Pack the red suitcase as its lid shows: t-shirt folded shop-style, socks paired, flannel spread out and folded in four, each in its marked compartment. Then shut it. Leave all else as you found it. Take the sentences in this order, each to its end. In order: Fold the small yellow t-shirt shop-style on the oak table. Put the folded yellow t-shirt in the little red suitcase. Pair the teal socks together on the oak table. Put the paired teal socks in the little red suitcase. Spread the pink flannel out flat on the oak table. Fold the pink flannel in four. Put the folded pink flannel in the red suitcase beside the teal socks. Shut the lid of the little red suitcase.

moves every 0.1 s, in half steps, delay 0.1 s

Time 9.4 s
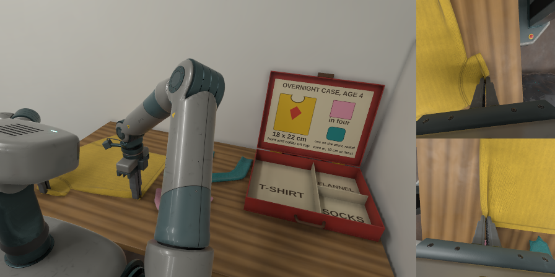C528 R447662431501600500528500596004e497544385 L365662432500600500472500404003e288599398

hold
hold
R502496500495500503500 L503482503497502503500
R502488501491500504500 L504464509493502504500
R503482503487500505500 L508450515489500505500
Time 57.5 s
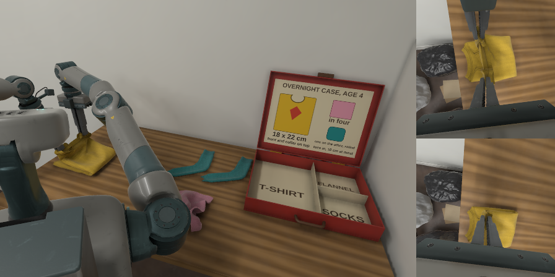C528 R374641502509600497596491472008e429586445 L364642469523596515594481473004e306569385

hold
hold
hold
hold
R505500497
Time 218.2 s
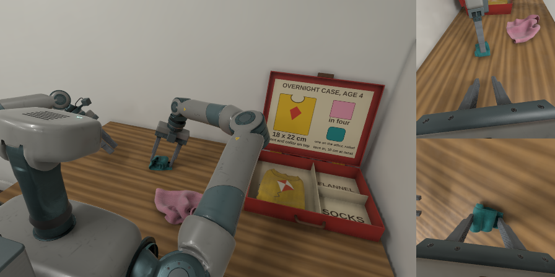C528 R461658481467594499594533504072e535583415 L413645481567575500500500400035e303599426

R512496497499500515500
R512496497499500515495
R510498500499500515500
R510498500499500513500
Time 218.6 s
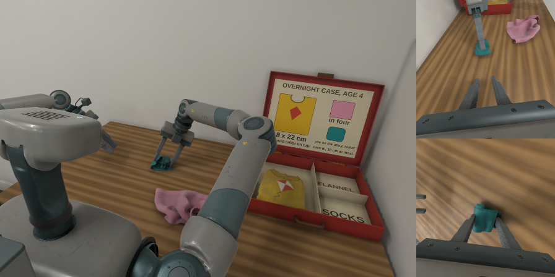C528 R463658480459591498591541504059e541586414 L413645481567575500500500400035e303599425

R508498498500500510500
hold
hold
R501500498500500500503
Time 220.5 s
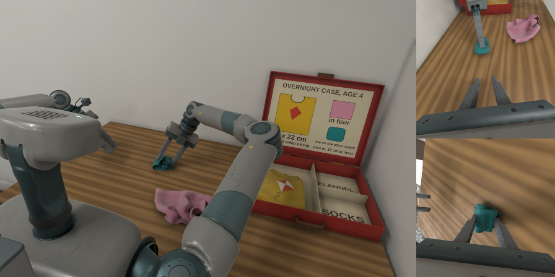C528 R464657481451587498587549503051e546589413 L413645481567575500500500400035e303599426

R510498498501500496500
R510498498502500481512
R512498499501500471500
R514502499500500467510
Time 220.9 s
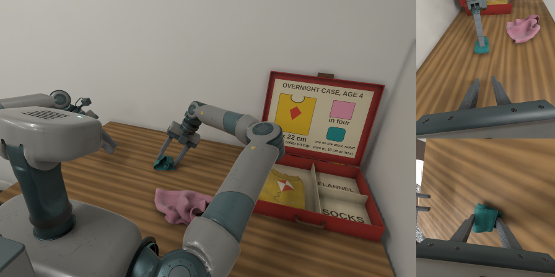C528 R466657481456590498590544504062e545588413 L413645481567575500500500400035e303599425

R516498500502500465500
R518498498502500465510
R518494500504500464500
R518494498502500467506
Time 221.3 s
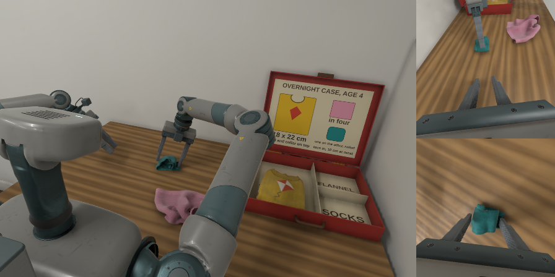C528 R468657481473596499596527504082e539582414 L413645481567575500500500400035e303599426

R514494499503500468500
R512496497502500475500
R508496498500500484500
R506498499500500492500
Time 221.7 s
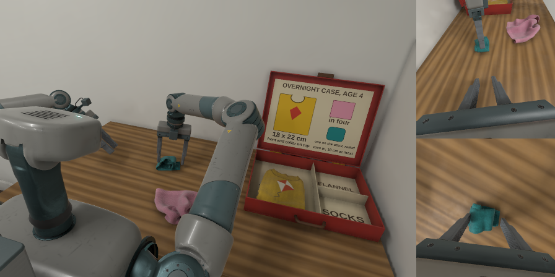C528 R471657481491600500599509504088e530576414 L413645481567575500500500400035e303599426

hold
R501498498
hold
R499498496501500504490
R495502497500498516500
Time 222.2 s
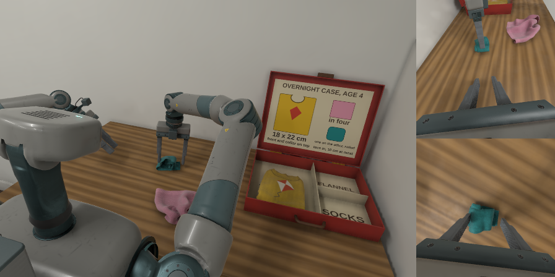C528 R471657481493600500600507504088e528575415 L413645481567575500500500400035e303599426

R491504496499496531493
R489504497497496540500
R491502496497498540500
R494500499498500533500
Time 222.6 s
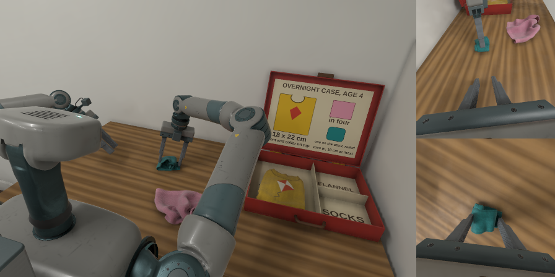C528 R469657481473596498596527506072e538582414 L413645481567575500500500400035e303599426

R498498499498500525497
R503498497499500521505
R508494498499500521492
R510496498499500523500
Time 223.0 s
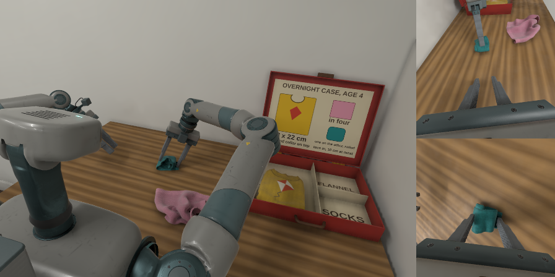C528 R469657481460591497591540505061e545587412 L413645481567575500500500400035e303599425

R512494499500500525497e535534491
R512494499498500525500
R512494499498500525493
R512496499497500523500
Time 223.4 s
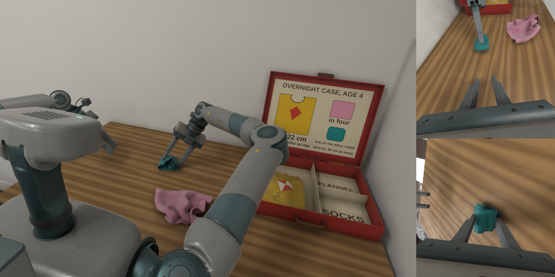C528 R471657481448586497585552505051e550591411 L413645481567575500500500400035e303599425

R510496498499500521496
R510498498498500519500
R510498498500500518493
R512500497500500516500
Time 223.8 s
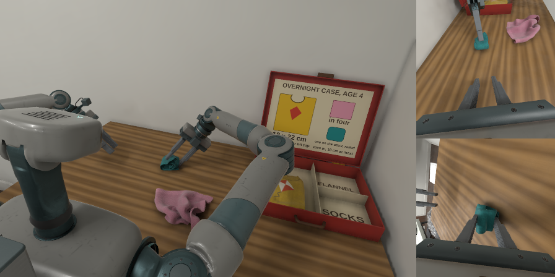C528 R473656481437577496577563505040e557599409 L413645481567575500500500400035e303599425

R510500498499500515503
R506498499500500510500
hold
hold
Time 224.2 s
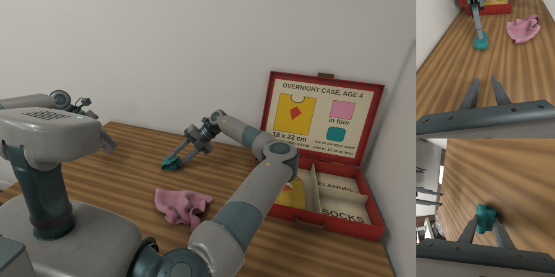C528 R474656481432573496573569505043e559603408 L413645481567575500500500400035e303599425

hold
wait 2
R501504498500500492492
R501508498500500482500
R501510498502500473500
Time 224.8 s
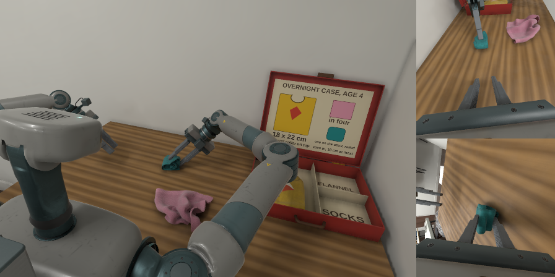C528 R474657481434575496575566504035e558602408 L413645481567575500500500400035e303599425

R501508498503500468503
R503506497504500464500
R508506498503500460509
R510504498503500460500
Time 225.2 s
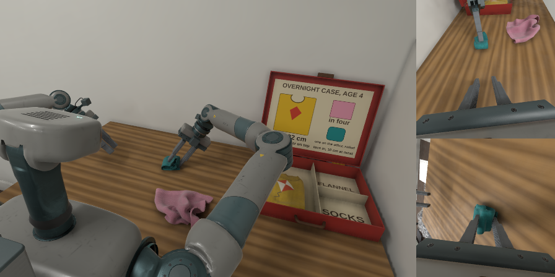C528 R474658481451587497587549505045e552592410 L413645480567575500500500400035e303599425

R514506499502500458511
R516502498502500458500 L501498498
R518504498502500458512
R518500500503500462500
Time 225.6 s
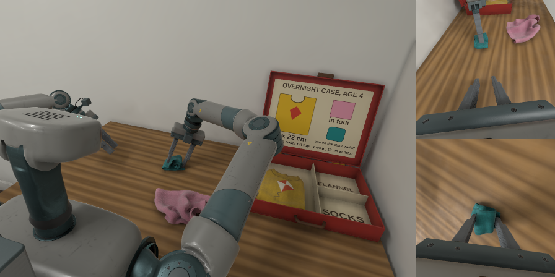C528 R476659481474596498596526506068e542583412 L413645481567575500500500400035e303599426

R518498500504500464512
R518496500503500468500
R518496498502500475500
R514496499502500483500
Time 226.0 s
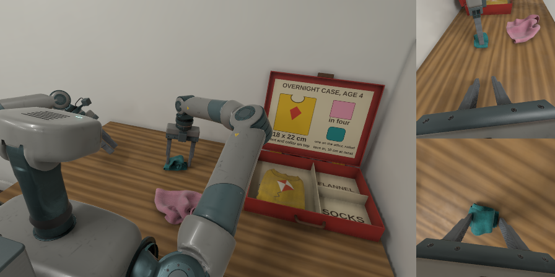C528 R479659481491600499599509506080e535578413 L413645481567575500500500400035e303599425

hold
hold
hold
hold
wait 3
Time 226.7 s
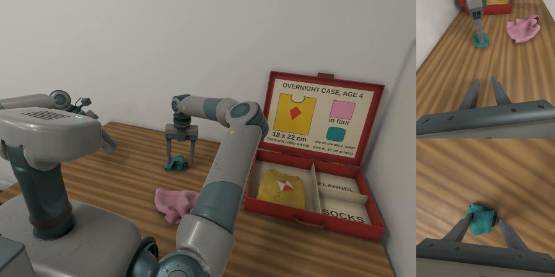C528 R480658481497600500600503506080e532576413 L413645481567575500500500400035e303599425

R500492498
R500482498e492492500
R500474498e487486499
R501470498501500498500e485482498
R501466498501500496500e484486500
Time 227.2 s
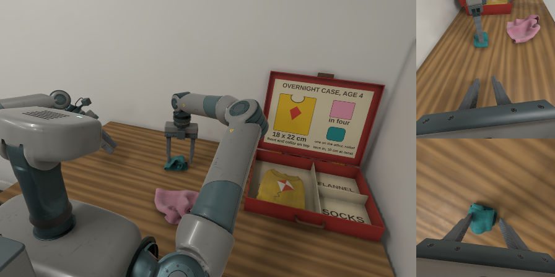C528 R480656482497600500600503506080e532574413 L413645481567575500500500400035e303599425

R501462498501500494510
R501456498
R499452496500500498511
R486454495
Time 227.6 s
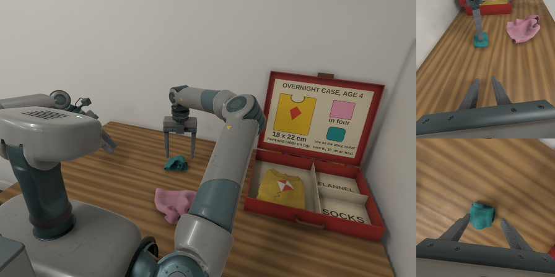C528 R480649482500600500600500506099e529571412 L413645481567575500500500400035e303599425

R472460495500500500510
R458470496
R453482495
R466492496
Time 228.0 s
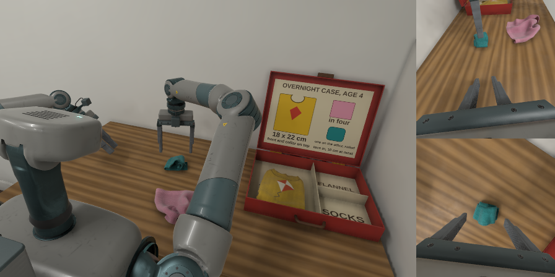C528 R474643481500600500600500506110e524567412 L413645481567575500500500400035e303599425

R483496496
hold
hold
hold
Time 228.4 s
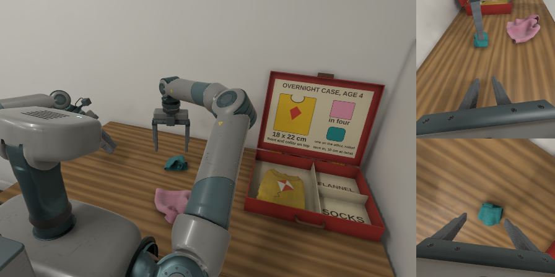C528 R471642481500600500600500506110e523567412 L413645481567575500500500400035e303599426

R498502499501504494484
R496506501501506487468
R492510502502508481500
R492512502501508479484
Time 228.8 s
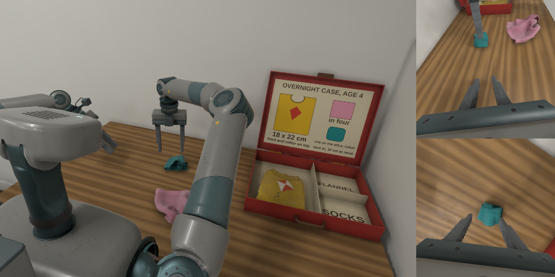C528 R471643481504600500600496504078e520567413 L413645481567575500500500400035e303599425

R492512502501508479500
R492512502502508481484
R492512502500508482500
R494514499500508482500
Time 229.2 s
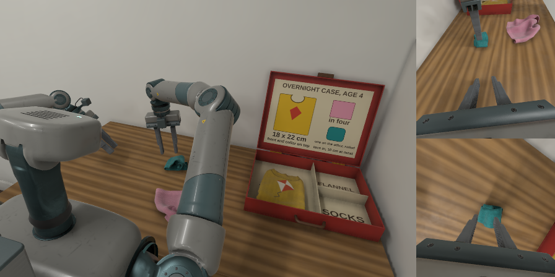C528 R469646482518598500598482498046e509567415 L413645481567575500500500400035e303599426

R496524499
R500536498501502494496
R501544498
R501546498
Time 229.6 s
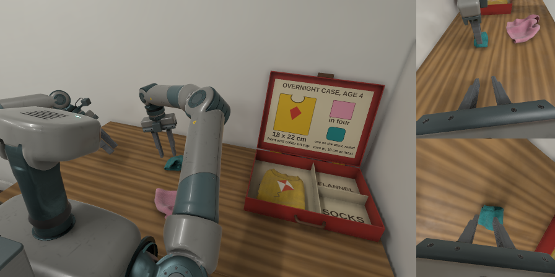C528 R468650482523597499597477496042e505569417 L413645481567575500500500400035e303599426

R500538498
R500526498
R501520498
R501518498
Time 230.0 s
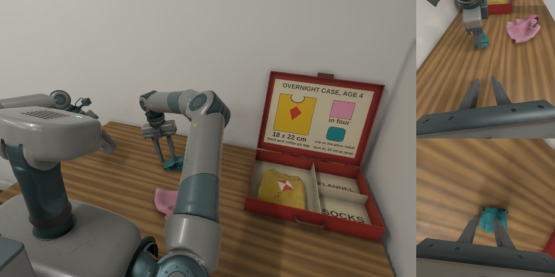C528 R468657482523597499597477496042e505572418 L413645481567575500500500400035e303599426

R501518498
R501516498
R501510498
hold
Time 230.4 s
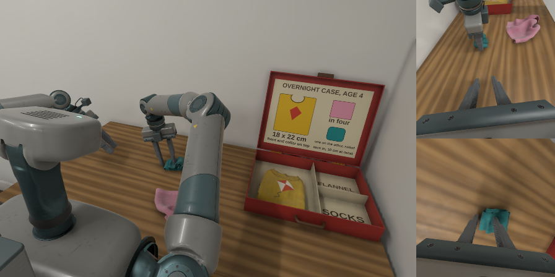C528 R468660482523597499597477496042e506573419 L413645481567575500500500400035e303599426

hold
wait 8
R501500498500500498496
R503500497501500496492
R505500497501500494500
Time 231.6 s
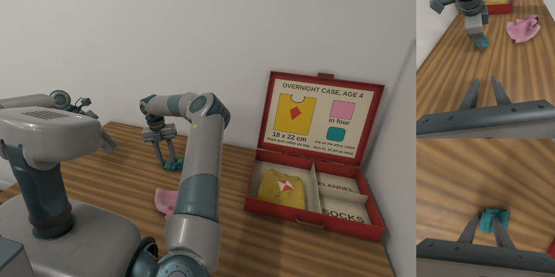C528 R468660482524597499597476496041e505574419 L413645481567575500500500400035e303599426

R505500497501500494495
R508500498501500494500
R508500498500500492493
R508500498500500490500
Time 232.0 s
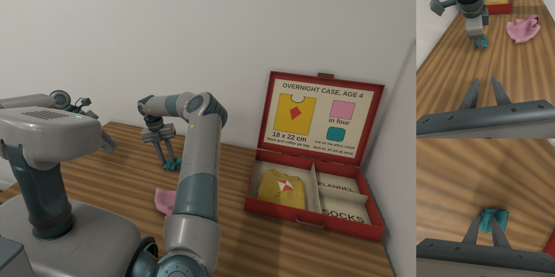C528 R469660482528596499596472496030e503573419 L413645481567575500500500400035e303599426

R507500496500500490497
R508500498499500488500e482518509
R508500498499500488490e480522511
R508500498500502482490e468526512
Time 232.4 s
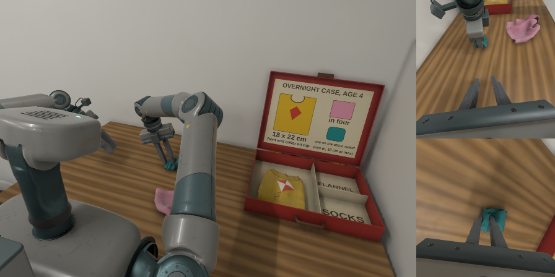C528 R470660482534594499594466496021e500574419 L413645481567575500500500400035e303599426

R510500498499500478493e462526511
R507502496500500482494e468524512
hold
hold
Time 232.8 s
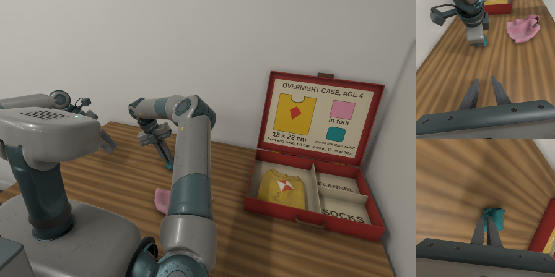C528 R471660482545589498589455496009e495577421 L412645481567575500500500400035e303599426

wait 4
R503500497500500500500
hold
hold
hold
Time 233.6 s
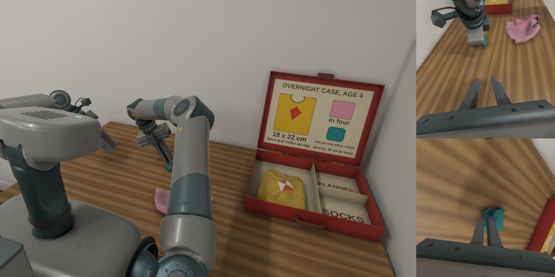C528 R471660482546589499589454496009e495577421 L413645481567575500500500400035e303599426

hold
R503482497500502500500
R503464497500504500500
R503446497500504500500
R501438498500504498500
R501434498500506498500
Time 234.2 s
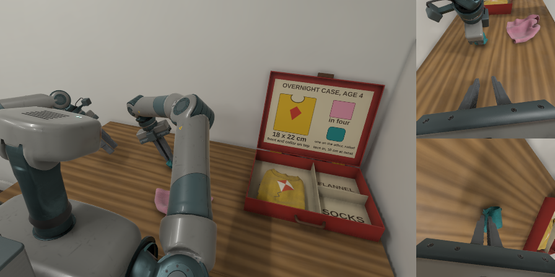C528 R472654482546589498588454495008e494574420 L413645481567575500500500400035e303599426

R501434498
R505436497500506500500
R513436493
R528434487500504498500
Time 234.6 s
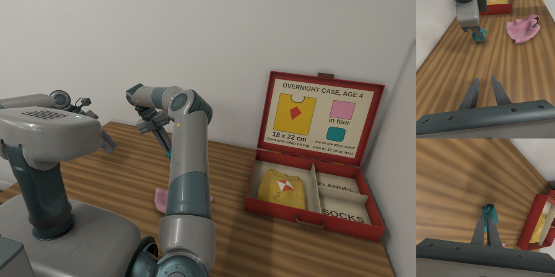C528 R472643482547588496588453492008e493570418 L413645481567575500500500400035e303599426

R544434479500504498500
R563436472500506498500
R570442468
R553460475500504500500
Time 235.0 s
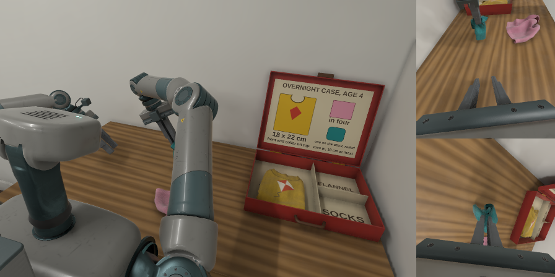C528 R478633480547588495587452490008e498565415 L413645481567575500500500400035e303599426

R529480485
hold
R501498498
hold
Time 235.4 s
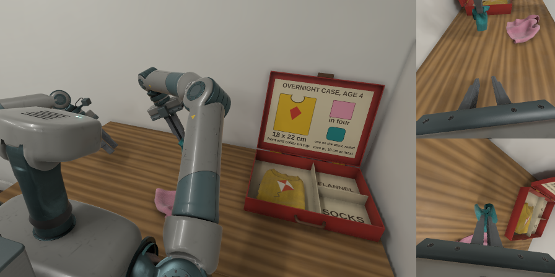C528 R485628477547588494587453489008e504561412 L413645481567575500500500400035e303599426

hold
hold
hold
hold
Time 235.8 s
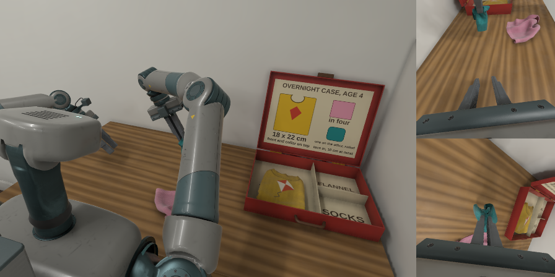C528 R485628477547588494587452489008e504561412 L413645481567575500500500400035e303599426

hold
hold
hold
hold
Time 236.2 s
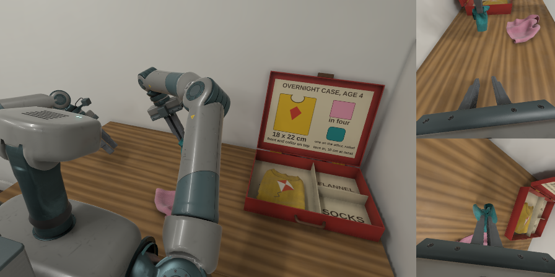C528 R485628477547588494587452489008e504561412 L413645481567575500500500400035e303599426

R518492491500502500500
R535484483
R550476477502504500500
R557474474500504500500
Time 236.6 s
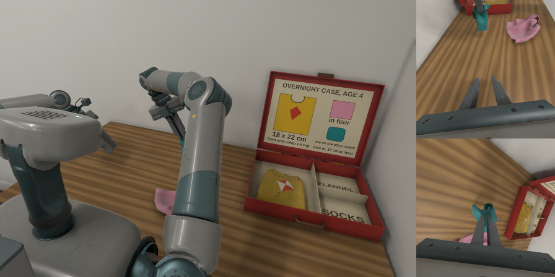C528 R487627476547588493587452488008e506560411 L413645481567575500500500400035e303599426

R563472470500504498500e543476475
R567470469500504498500e545476473
R572472468500504498500e550476469
R578474466500504500500
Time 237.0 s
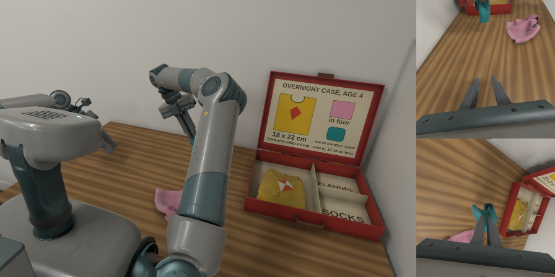C528 R499622471548588493586452486008e517554405 L413645481567575500500500400035e303599425

R584478465500504500500
R587482462500504500500
R589488462500504498500
R593492461500504498500
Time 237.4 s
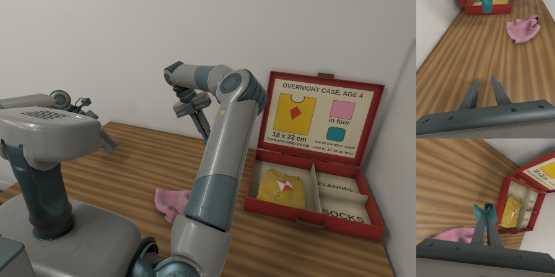C528 R512619466548588492586452484008e526551400 L413645481567575500500500400035e303599425

R597492460500506498500
R601492459
R605494458500504500500e569498454
R607494457500504500500
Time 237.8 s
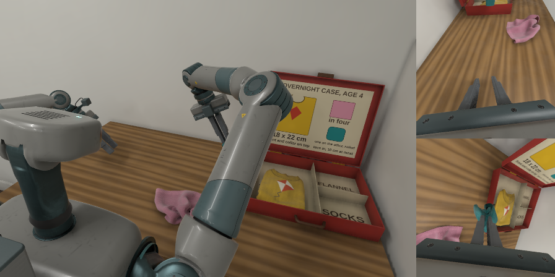C528 R528618459548587490585451482008e539550392 L413645481567575500500500400035e303599425

R608494455
R608494455500504498500
R613494456500504498500
R613494456500504498500
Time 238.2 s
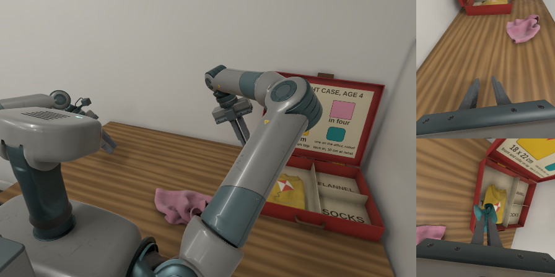C528 R547617452548587489585451480008e552550382 L413645481567575500500500400035e303599425

R613496456500504500500e559512448
R613496456500504498500
R613496456500504498500
R611496456500504498500
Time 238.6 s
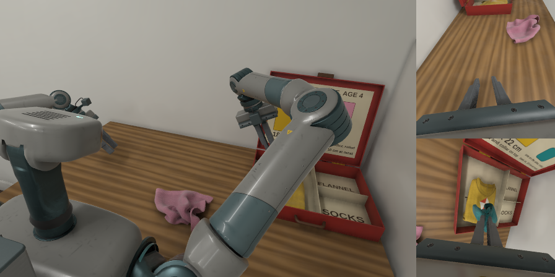C528 R569616444548587488584450478008e566553370 L413645481567575500500500400035e303599425

R611498456
R609496457
R606496455e541520451
R603498456
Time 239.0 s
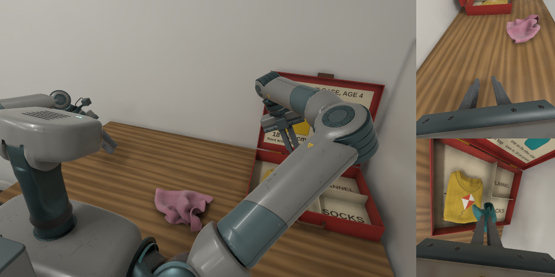C528 R588616436548587487584450477008e575557360 L413645481567575500500500400035e303599425

R599500459
R599502459e546544462
R599508459e547548464
R599514459
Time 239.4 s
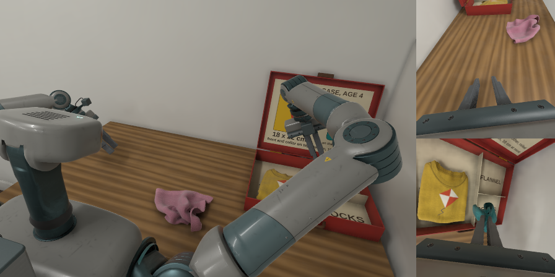C528 R606617429548587487584450477008e583563352 L413645480567575500500500400035e303599425

R593520461
R584522465e532542472
R570528468e532548478
R560530475e527544483
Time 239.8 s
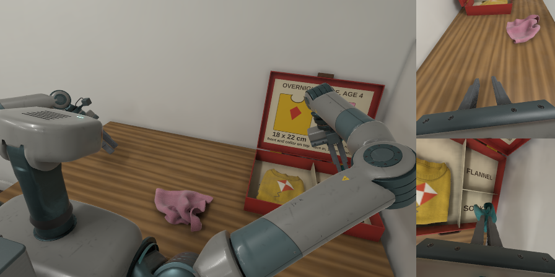C528 R622620423548587487584450477008e589571346 L413645480567575500500500400035e303599425

R547538480
R535544485
R526552489e517538496
R518552491e520544497
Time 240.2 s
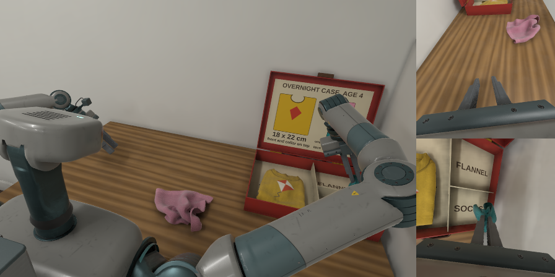C528 R630626420548587487584450477008e592576344 L413645480567575500500500400035e303599426

R511536493e515534501
hold
hold
hold
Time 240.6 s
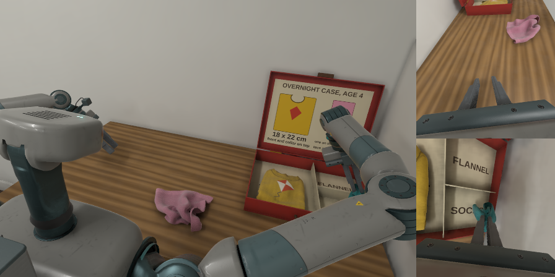C528 R633634419548587487584450477008e595581343 L413645480567575500500500400035e303599426

hold
hold
hold
R498498499
